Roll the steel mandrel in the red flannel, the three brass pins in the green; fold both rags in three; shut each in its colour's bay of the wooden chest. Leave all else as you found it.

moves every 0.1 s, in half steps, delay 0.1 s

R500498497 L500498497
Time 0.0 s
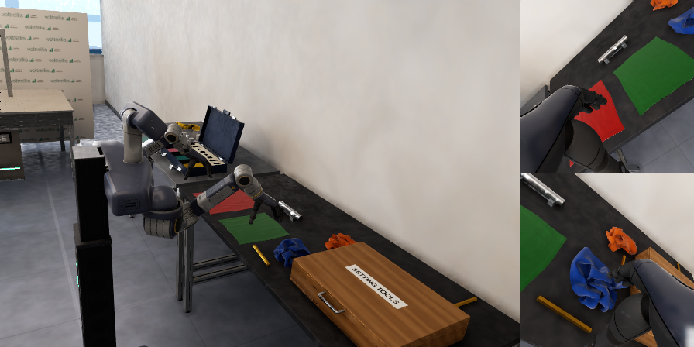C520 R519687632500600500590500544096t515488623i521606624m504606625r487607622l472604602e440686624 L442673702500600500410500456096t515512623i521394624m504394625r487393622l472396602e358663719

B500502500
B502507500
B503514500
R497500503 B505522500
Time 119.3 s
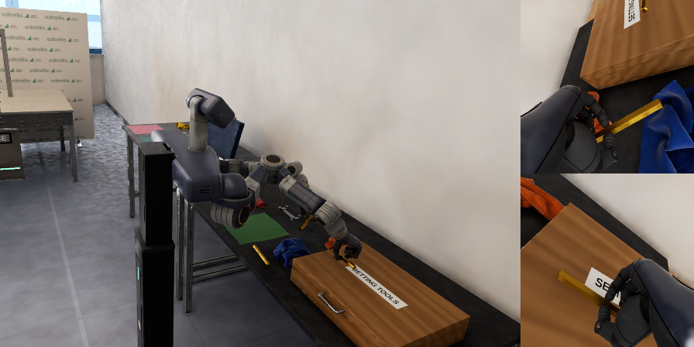C520 R591694576500600500591500540002t519534607i518557608m506545563r490543556l478541551e519627618 L567698660501600500414501552003t518467607i518443608m506455563r490457556l478458551e477664711

L460498536500472500500
L460498536501472501500
L458498538501472501500e456502517
L458498538500472500500e454502515
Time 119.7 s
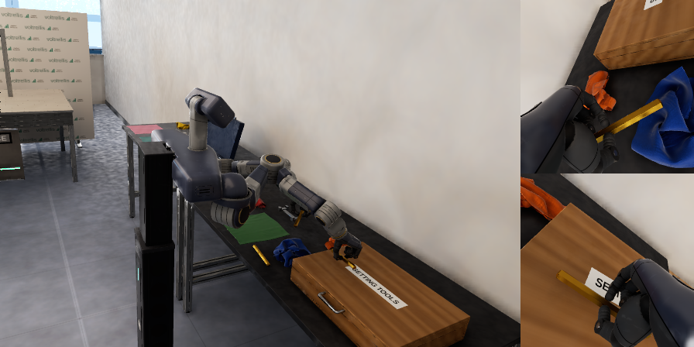C520 R590694576500600500591500540002t519534607i518557608m506545563r490543556l478541551e519627618 L559698669501600500405501532003t518467607i518443608m506455563r490457556l478458551e466665715

L460498536499474501500e457504512
L460498536499474501500e458506508
L460498536501472501500e459506507
L461498535501472501500e461506505
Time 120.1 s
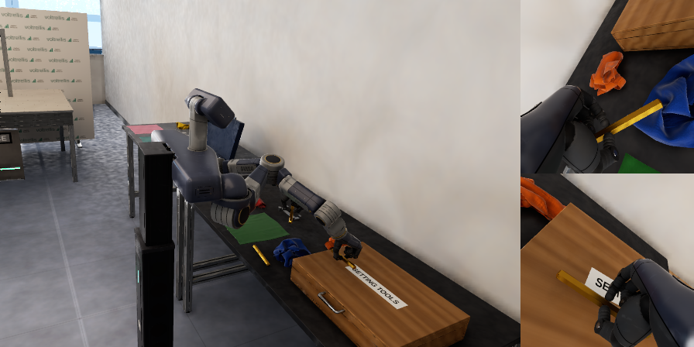C520 R590694576500600500591500540002t519534607i518557608m506545563r490543556l478541551e519627618 L550698678501600499401501511003t518467607i518443608m506455563r490457556l478458551e456667717

L461500535500472500500e460506502
L462500536500472500500e460506502
L460500536501472501500e462506501
L460498536501472501500e463506499
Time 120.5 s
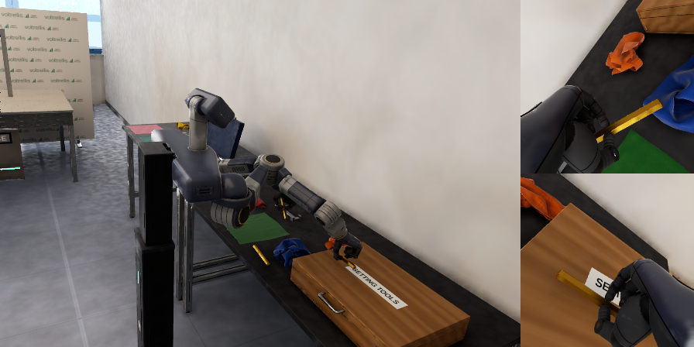C520 R590694576500600500591500540002t519534607i518557608m506545563r490543556l478541551e519627618 L541698686501600500401501489003t518467607i518443608m506455563r490457556l478458551e446669718

L462500536500472500500e464506498
L462500536500472500500
L464500535500472500500t500495497i502507495
L470500527500478500500
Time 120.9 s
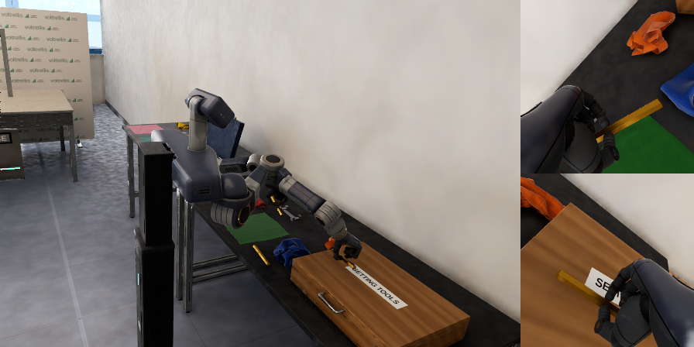C520 R590694576500600500591500540002t519534607i518557608m506545563r490543556l478541551e519627618 L534699694501600500404501470003t518467607i518443608m506455563r490457556l478458551e439670717

L478500518500486503500
L488498508500492503500
hold
hold
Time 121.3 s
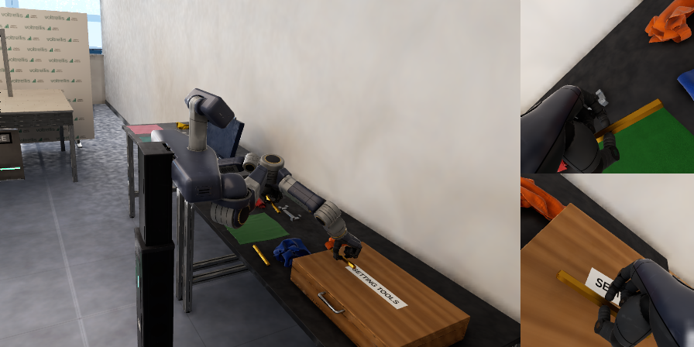C520 R590694576500600500591500540002t519534607i518557608m506545563r490543556l478541551e519627618 L529699699500600500409500458003t518467607i519443608m506455563r490457556l478458551e435671716

hold
hold
Rt499508496i501493496
L500498494
hold
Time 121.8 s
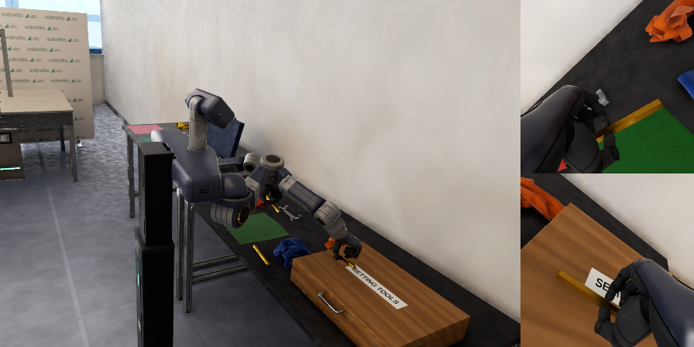C520 R590694576500600500591500540002t518534607i518557608m506545563r490543556l478541551e519627618 L530699698500600500409500459003t518467607i520443608m506455563r490457556l478458551e436671716

hold
hold
L499496499 B499503500
B496510501
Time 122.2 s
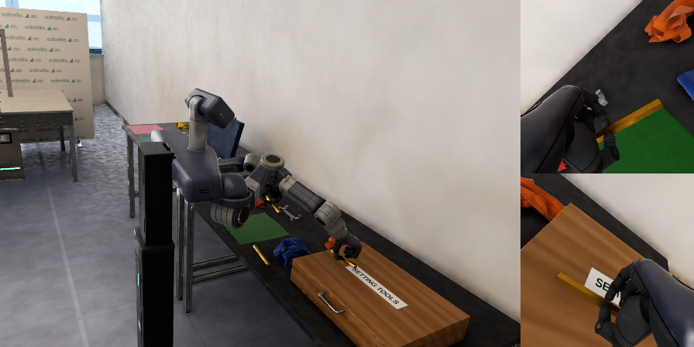C520 R590694576500600500591500540002t518534607i518557608m506545563r490543556l478541551e519627619 L530699698500600500409500459003t518467607i520443608m506455563r490457556l478458551e435671717

B493521501
B489532501
B486542502
B483550503
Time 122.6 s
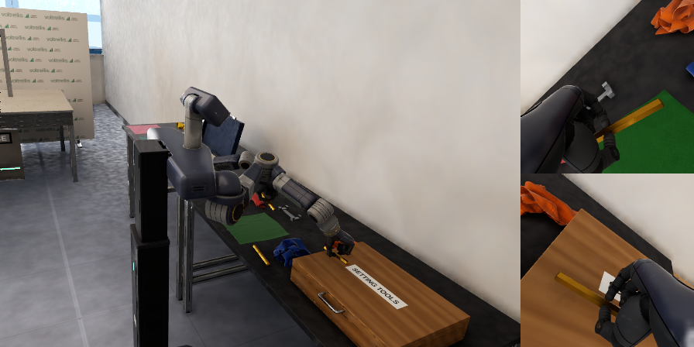C520 R581694586500600500591500541002t518534607i518557608m506545563r490543556l478541551e509627629 L520699708500600500409500458003t518467607i520443608m506455563r490457556l478458551e425671727

B481555503
B480557503
B480558503
B481557503
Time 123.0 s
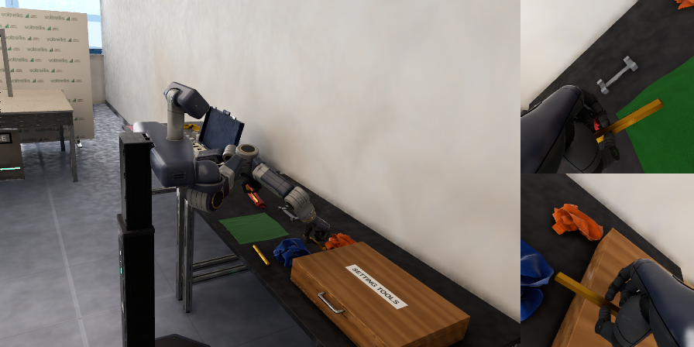C520 R563694608500600500591500542002t518534607i518557608m506545563r490543556l478541551e491627649 L500699729500600500410500457003t518467607i520443608m506455563r490457556l478458551e406671746

B482553502
B483548502
B486540502
L501496493501500499500 B490531502
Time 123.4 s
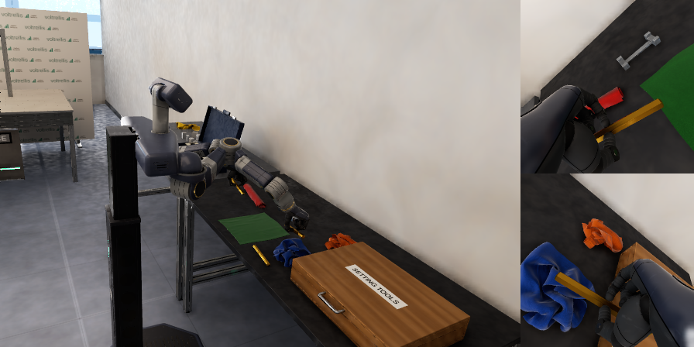C520 R547694626500600500591500542002t518534607i518557608m506545563r490543556l478541551e476627666 L483699746500600499410500457003t518467607i520443608m506455563r490457556l478458551e390671762

B493520501
B497509500
hold
hold
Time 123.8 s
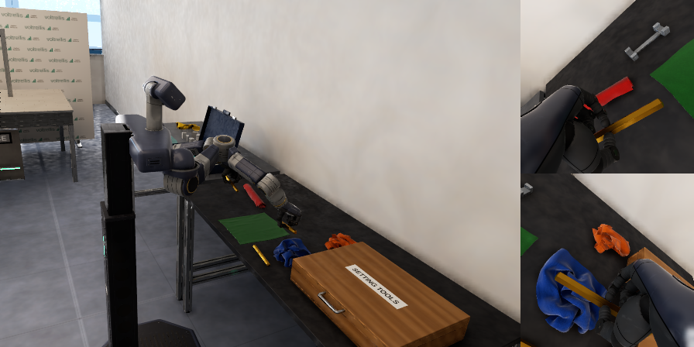C520 R543694630500600500591500542002t518534607i518557608m506545563r490543556l478541551e472627670 L480699750501600500410501457003t518467607i520443608m506455563r490457556l478458551e386671766

hold
hold
hold
hold
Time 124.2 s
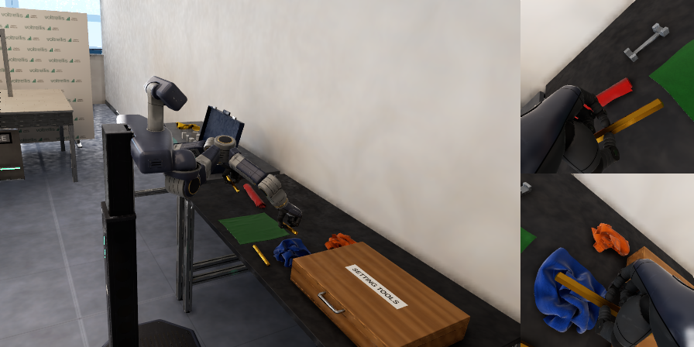C520 R543694629500600500591500542002t518534607i518557608m506545563r490543556l478541551e471627670 L480699750501600500410501457003t518467607i520443608m506455563r490457556l478458551e385671766

hold
hold
Re500514503
Re498544509
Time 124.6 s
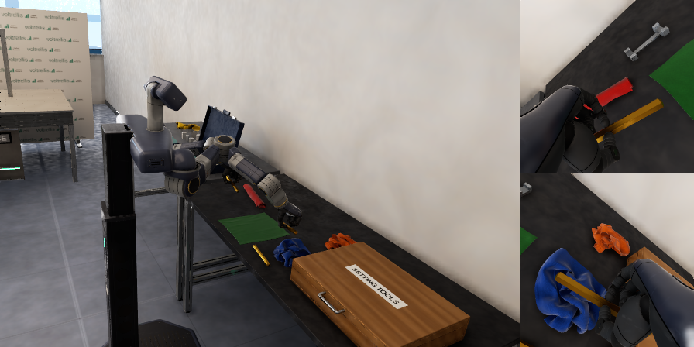C520 R544694629500600500591500542002t518534607i518557608m506545563r490543556l478541551e471628670 L480699750501600500410501457003t518467607i520443608m506455563r490457556l478458551e385671766

Re496572510
Re499586504 Le504502501
Re501584499
Re501582493
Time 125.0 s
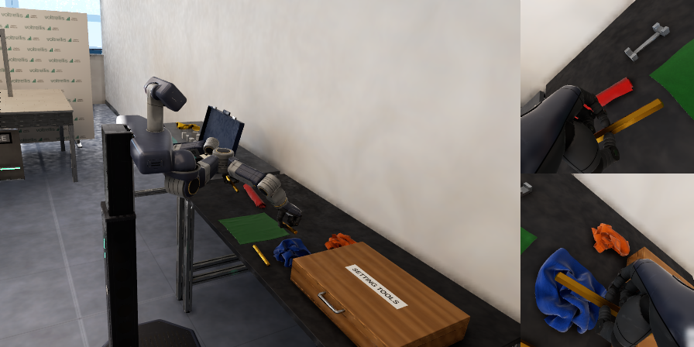C520 R543694630500600500591500542002t518534607i518557608m506545563r490543556l478541551e471645672 L480699750501600500410501457003t518467607i520443608m506455563r490457556l478458551e386672766

Re501582487
R498498496e503580481
Re503580476
Re504574471
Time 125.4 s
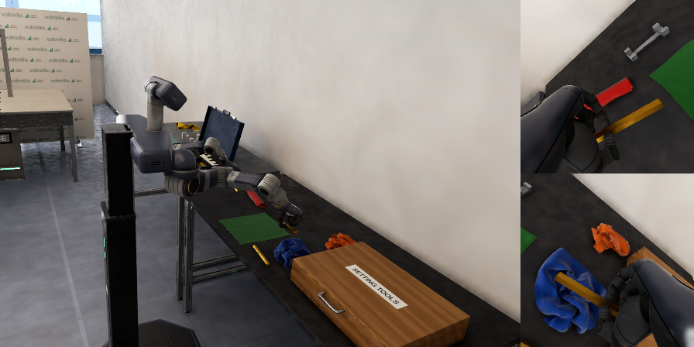C520 R543694629500600500591500542002t518534607i518557608m506545563r490543556l478541551e471663668 L480699750501600500410501457003t518467607i520443608m506455563r490457556l478458551e385672766

Re504568469
R495500503e497554476
R488500516
R481500534
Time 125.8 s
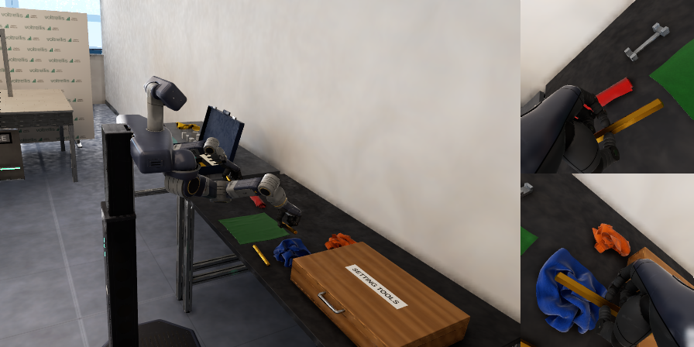C520 R542694631500600500591500542002t518534607i518557608m506545563r490543556l478541551e469674663 L480699750501600500410501457003t518467607i520443608m506455563r490457556l478458551e386672766

R473500548500498500500
R469504556
R468506557500498500500
R468510554e440508511
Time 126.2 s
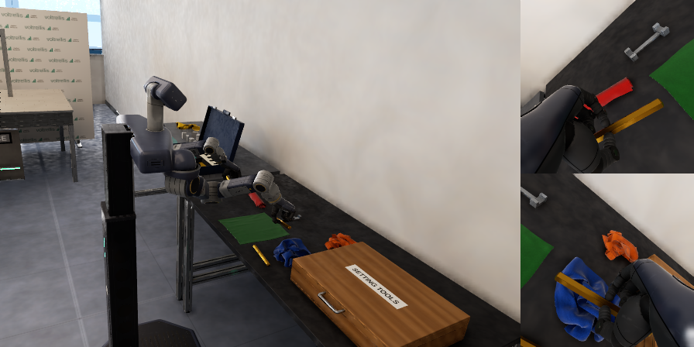C520 R536695643500600500590500543002t518534607i518557608m506545563r490543556l478541551e457677666 L480699750501600500410501457003t518467607i520443608m506455563r490457556l478458551e386672766

R469510553501498501500e445512505
R469512553e446524495
R469512553501498499500e446522492
R469512553501496499500t499508495e447514496
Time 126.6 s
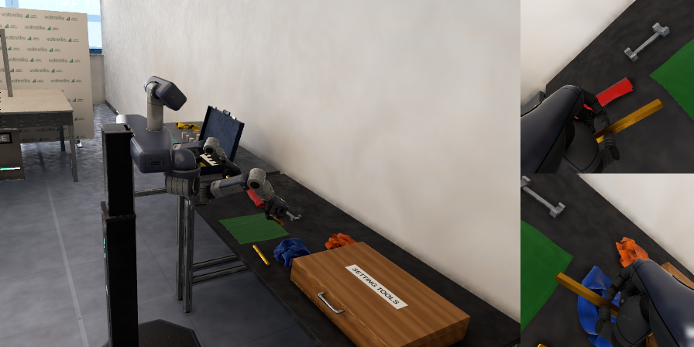C520 R530698656500600500590500545002t518534607i518557608m506545563r490543556l478541551e445681666 L480699750501600500410501457003t518467607i520443608m506455563r490457556l478458551e386671766

R469514553e450510496
R470516551e453510493
R470516551501498501500e454510491
R469518553e458508490
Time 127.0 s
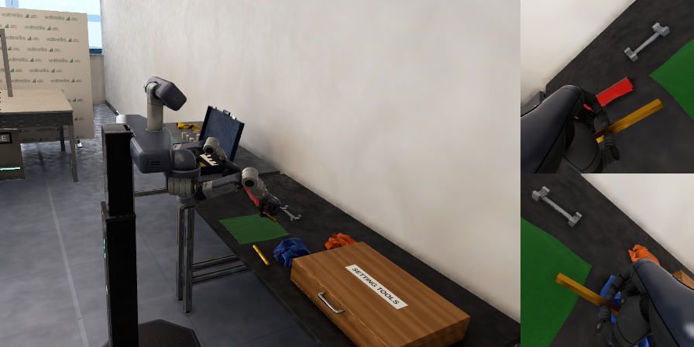C520 R523702668500600501589500546002t518534607i518557608m506545563r490543556l478541551e434684664 L480699750501600500410501457003t518467607i520443608m506455563r490457556l478458551e386671766

R468520554503498503500e457508488
R465522554504500501500e458508487
R465526554504500501500e459508485
R468530551504498501500e465508485
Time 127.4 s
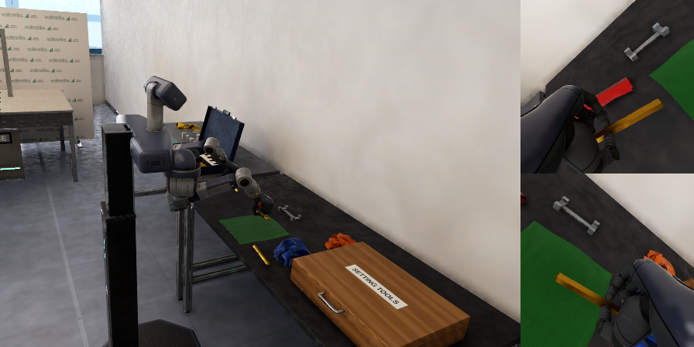C520 R517707679499600502589500547002t518534607i518557608m506545563r490543556l478541551e426685662 L480699750501600500410501457003t518467607i520443608m506455563r490457556l478458551e386671766

R469532550504498501500
R473534545504498501500
R478536537503498503500
R482542529503500503500
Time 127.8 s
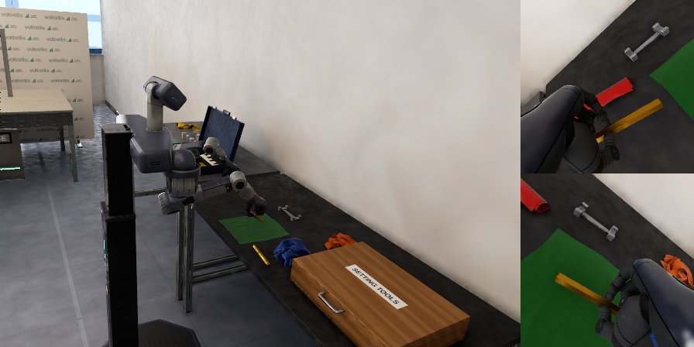C520 R510716691497600505588500548002t518534607i518557608m506545563r490543556l478541551e419688657 L480699750501600500410501457003t518467607i520443608m506455563r490457556l478458551e386671766

R486548522
R491546513
R495538506e495510488
R496524502e495504493
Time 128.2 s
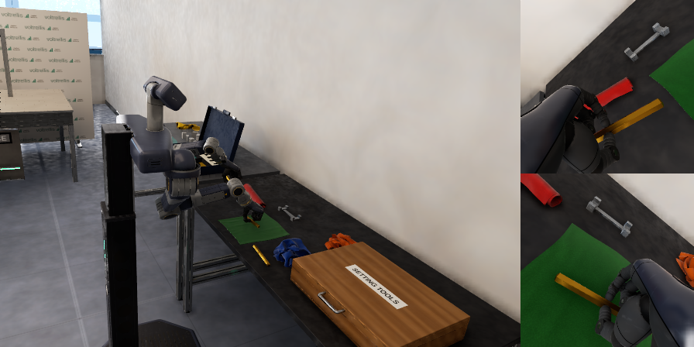C520 R508726695496600506588500548002t518534607i518557608m506545563r490543556l478541551e417692653 L480699750501600500410501457003t518467607i520443608m506455563r490457556l478458551e386671766

R497510500e499502499
hold
hold
hold
hold
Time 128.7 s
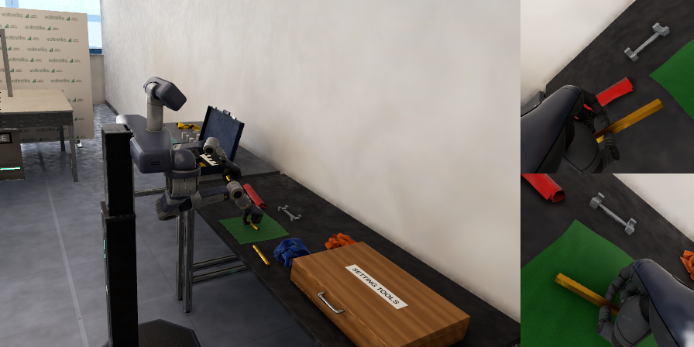C520 R508728696496600506588500548002t518534607i518557608m506545563r490543556l478541551e416692653 L480699750501600500410501457003t518467607i520443608m506455563r490457556l478458551e386671766

R498500496
R498506496t499507496i502492495
R500508497
R499508499
R499508499
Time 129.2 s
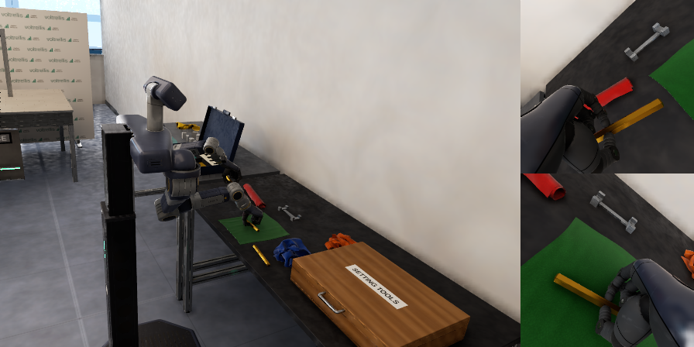C520 R508730696497600506588500548002t518534607i519557608m506545563r490543556l478541551e416693652 L480699750501600500410501457003t518467607i520443608m506455563r490457556l478458551e386671766

R497508497501498499500
R498504496
hold
R500498497
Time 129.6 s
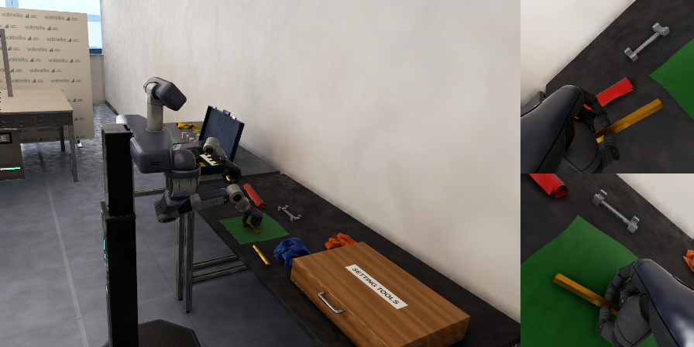C520 R508731696497600506587499548002t517534607i519557608m506545563r490543556l478541551e416694651 L480699750501600500410501457003t518467607i520443608m506455563r490457556l478458551e386671766

hold
Rt500506497i501494496
Rt500502499i500498499
Rt500499500i500501500
Rt500497500i500502500
Rt500496501i500504500
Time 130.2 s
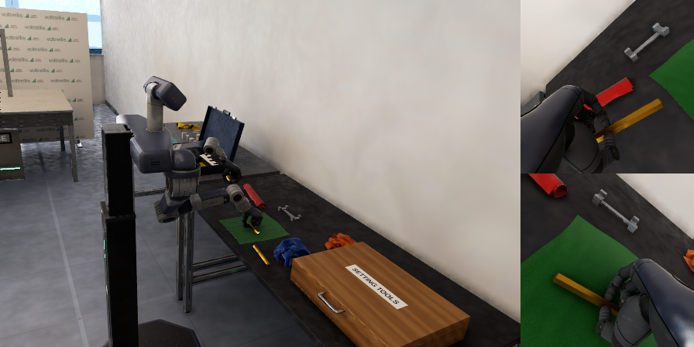C520 R508731696497600506587499548004t517533607i519558609m506545563r490543556l478541551e416694651 L480699750501600500410501457003t518467607i520443608m506455563r490457556l478458551e386671766

Rt500494500i499507500m500499502r500499501l500499501
Ri499508499m500499505r500498504l500499504 Lt501495497
Ri499506499m500498507r500499503l500499503
Rt500500499m500499507r500499507l501499506
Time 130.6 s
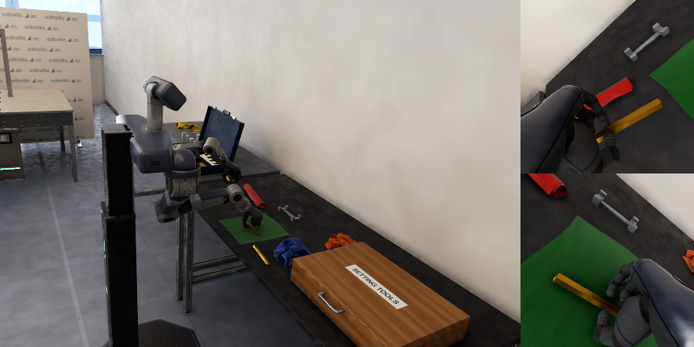C520 R508731696497600506587499548013t517527607i518565608m506544566r490541559l478540554e416694651 L480699750501600500410501457003t518467607i520443608m506455563r490457556l478458551e386671766

Ri499501500m500500506
Ri499500500
Rr500500502l500500502
Rm500500501r500500502
Rm500500501
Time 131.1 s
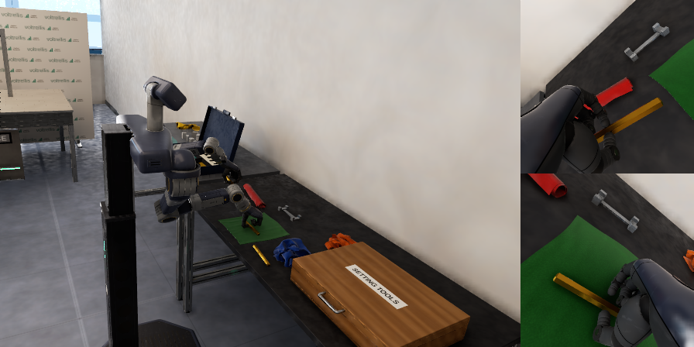C520 R508731696497600506587499548013t517527606i517567608m506543574r490540565l478539559e416694651 L480699750501600500410501457003t518467607i520443608m506455563r490457556l478458551e386671766

hold
R499490499
R500480497
R500476497
R499476499
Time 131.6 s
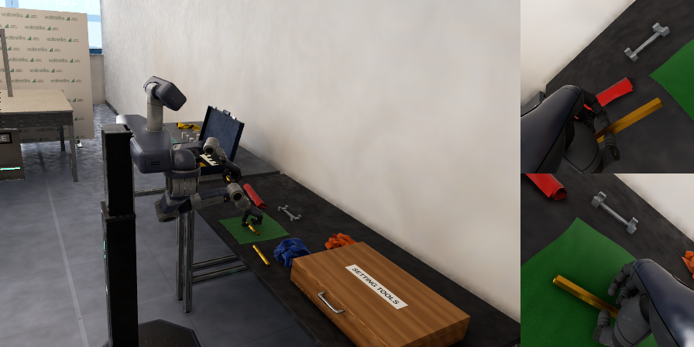C520 R508728696497600506587499548013t517527606i517567608m506543574r490541566l478539559e416693652 L480699750501600500410501457003t518467607i520443608m506455563r490457556l478458551e386671766

R499476499
R498478496
R498486496
hold
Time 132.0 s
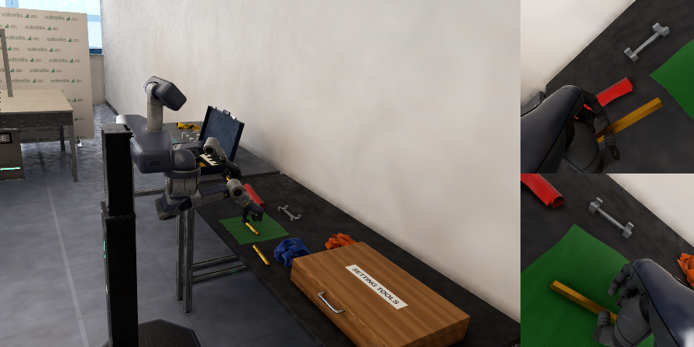C520 R508724696497600506588499548013t517527606i517567608m506543574r490541566l478539559e416691653 L480699750501600500410501457003t518467607i520443608m506455563r490457556l478458551e386671766

hold
hold
R501494484 L502500489
R501488469500502500500e497496500 L507504477499500499500
R500482452497504500500 L512508465
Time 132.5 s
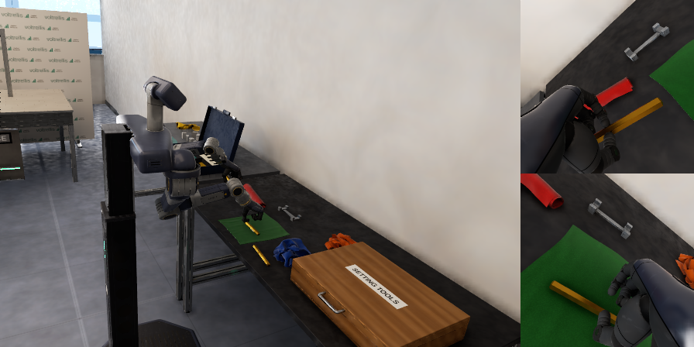C520 R508723694497600506588499548013t517527606i517567608m506543574r490541566l478539559e416691653 L481700749501600500410501457003t518467607i520443608m506455563r490457556l478458551e387672766

R502480440 L514512457497500500500
R505482435496504499500 L517516454496500499500
R506482436 L518516452
R505486437496502499500 L518516452497500497500e534510495
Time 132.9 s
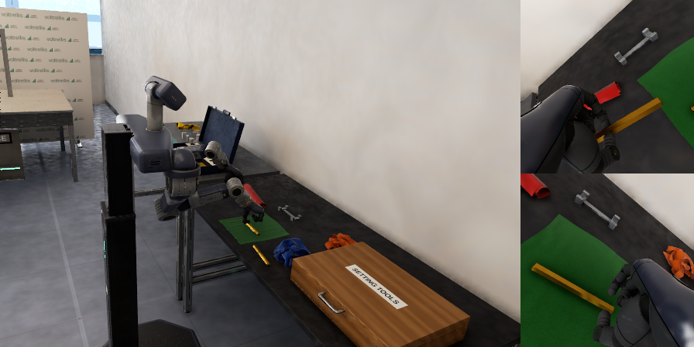C520 R509719681498600504589500546013t517527606i517567608m506543574r490541566l478539559e416693651 L484703740502600497410500457003t518467607i520443608m506455563r490457556l478458551e394675765

R506488439496504499500 L518516452496500499500e534508495
R508492440496504499500 L518516452496502499500e535512491
R508494443499504499500 L518516449e535516488
R508498443499502499500 L518518449497500497500e536516487
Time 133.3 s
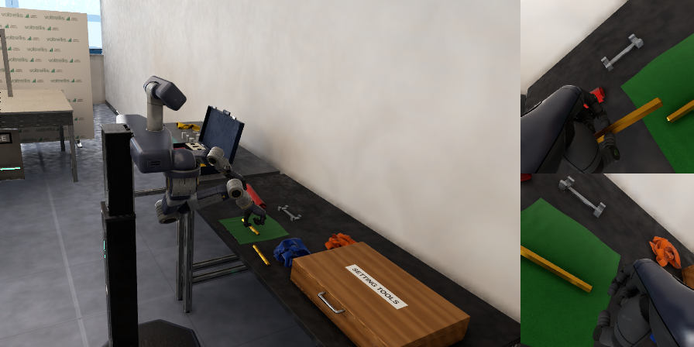C520 R511717668499600501590500544013t517527606i517567608m506543574r490541566l478539559e418695650 L489707730502600494410500457003t518467607i520443608m506455563r490457556l478458551e401678763

R509500441499502499500 L518520449497498497500e536516487
R511502443 L521520449497498497500e539516484
R511504446499502501500 L521520449496498499500e537516482
R512508444 L520520448496500499500e537516479
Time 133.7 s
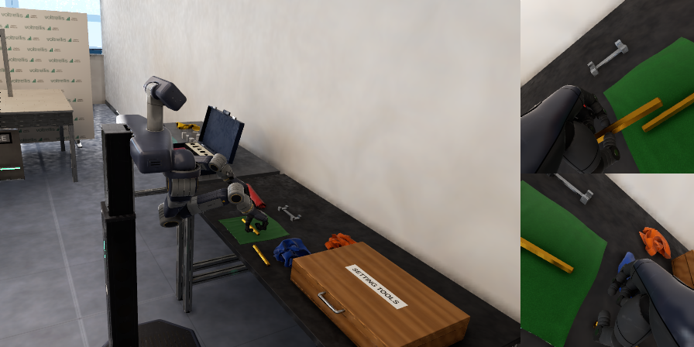C520 R513717656500600500591500542013t517527606i517567608m506543574r490541566l478539559e422698648 L494712719504600492410500456003t519467607i520443608m506455563r490457556l478458551e410682759

R514510445500502500500 L518522447497500497500e536518478
R512512447 L519522445496498496500e535518475
R512514447500502500500 L521522446e535516472
R514518448 L521524446496498499500e535514472
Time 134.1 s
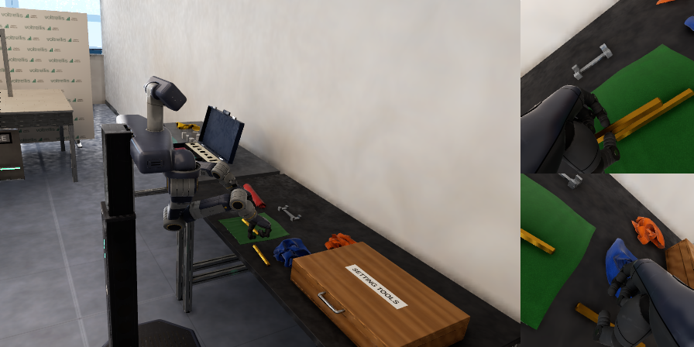C520 R516719646500600500591500541013t517527606i517567608m506543574r490541566l478539559e426700646 L498717709505599489410500456003t519467607i520443608m506455563r490457556l478458551e416685755

R514520451500502500500 L521524446494498498500e534514474
R510518461 L517518456
R507512471500502500500 L511512470
R502506486 L505504483
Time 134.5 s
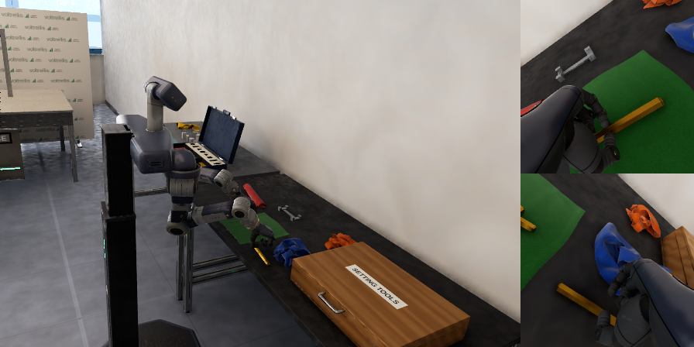C520 R519723635499600500592501540013t517527606i517567608m506543574r490541566l478539559e431703643 L503722697506599486411500455003t519467607i520443608m506455563r490457556l478458551e424688749

L500500494499500499500
hold
hold
R499498499
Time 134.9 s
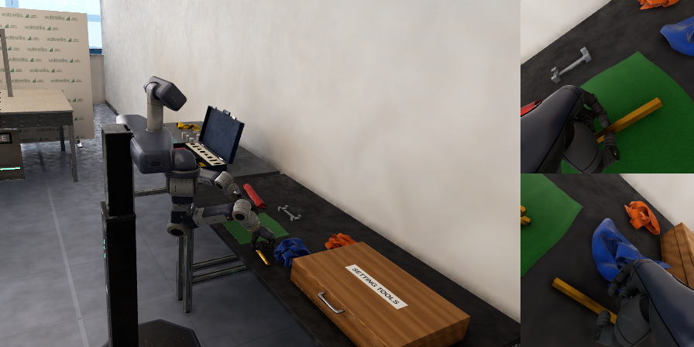C520 R519724634499600500592501539013t517527606i517567608m506543574r490541566l478539559e431704643 L503723696507599486411500455003t519467607i520443608m506455563r490457556l478458551e424688748

hold
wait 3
R499504499 L499500501
R499508499 L500504500
R500514500 L499508499
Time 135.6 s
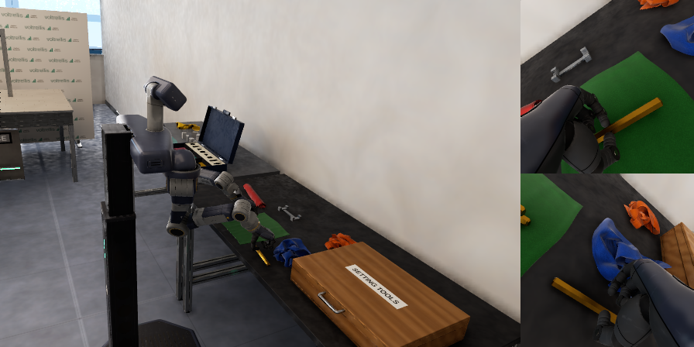C520 R520725634499600500592500539013t517527606i517567608m506543574r490541566l478539559e430704643 L503724696507599486411500455003t519467607i520443608m506455563r490457556l478458551e424688748

R500518500 L499510499
R499518499 L499510501501502499500
R499518499500502497500 L500510500
R499518499e489494503 L499510499
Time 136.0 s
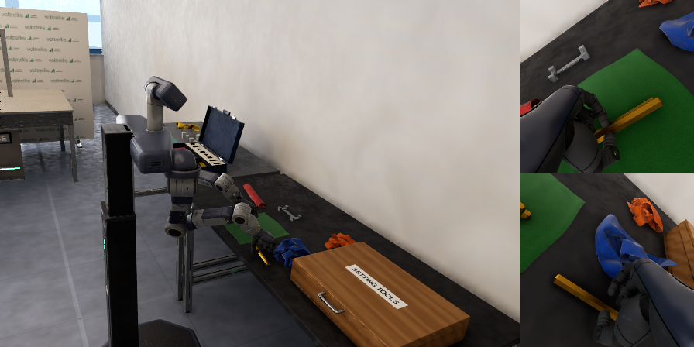C520 R520729634500600500592500539013t517527606i517567608m506543574r490541566l478539559e428704642 L504727696507599486410500456003t519467607i520443608m506455563r490457556l478458551e422689748

R497516500 L499510499
R499514499 L499508499
R500510500 L499506499
hold
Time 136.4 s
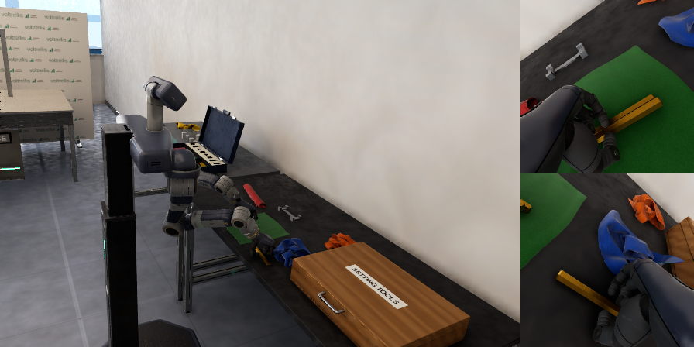C520 R520732634500600500592500539013t517527606i517567608m506543574r490541566l478539559e427703642 L503729696507599486410500456003t519467607i520443608m506455563r490457556l478458551e421690748

R499502499
L499498499
hold
Lt500496498i500505498
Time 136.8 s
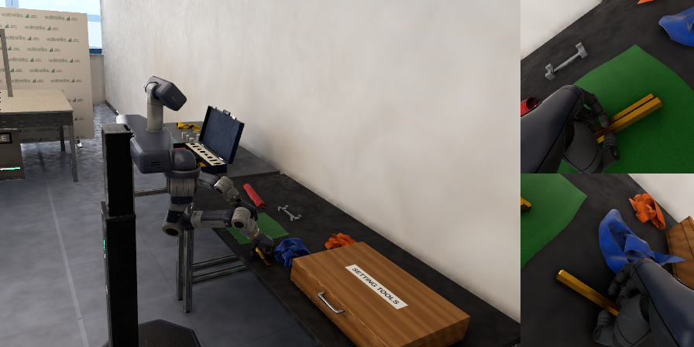C520 R520733634500600500592500539013t517527606i517567608m506543574r490541566l478539559e427703642 L504729696507599486410500456003t519467607i520443608m506455563r490457556l478458551e421690748

L499498499t500499499i500502499
Lt500501500i500499500
Lt500503500i500498499
Lt500504500i500496500
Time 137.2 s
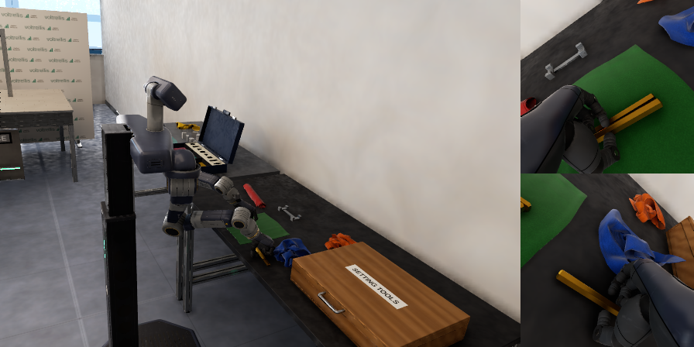C520 R520733634500600500592500539013t517527606i517567608m506543574r490541566l478539559e427703642 L504729696507599486410500456004t518468607i519442608m506455563r490457556l478458551e421690748

Lt500506500i500493500m500500502r500501501l500501501
Lt499503499i499493500m500501506r500500503l501503503
Lm500500507r500501505l500501504
Lt499499500m500500506r500503505l501502504
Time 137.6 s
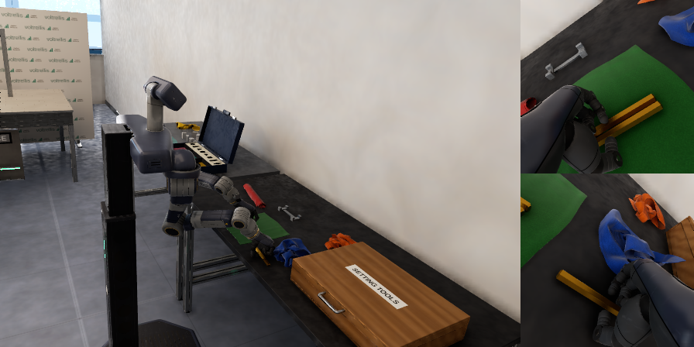C520 R520733634500600500592500539013t517527606i517567608m506543574r490541566l478539559e427703642 L504729696507599486410500456012t518473606i518435607m506456568r490457559l478460553e421690748

Li499499500m500500506r500502506l501500505
hold
Lr500499503l500500503
L499498499m500500502r500500502l500500502
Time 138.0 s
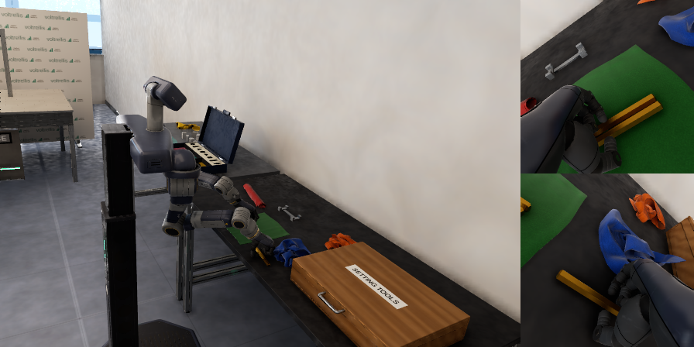C520 R520733634500600500592500539013t517527606i517567608m506543574r490541566l478539559e427703642 L504729696507599486410500456012t517472607i518434607m506456573r490459564l479461558e421690748

L499490499m500500501
L499480499
L499476499
L499476499e510486506
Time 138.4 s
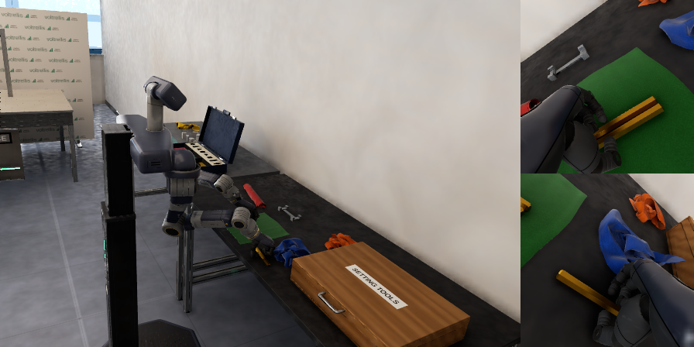C520 R520733634500600500592500539013t517527606i517567608m506543574r490541566l478539559e427703642 L504726696507599486410500456012t517472607i517434607m506456574r490460566l478461559e422689748

L499476499
L499478499
L497486497
hold
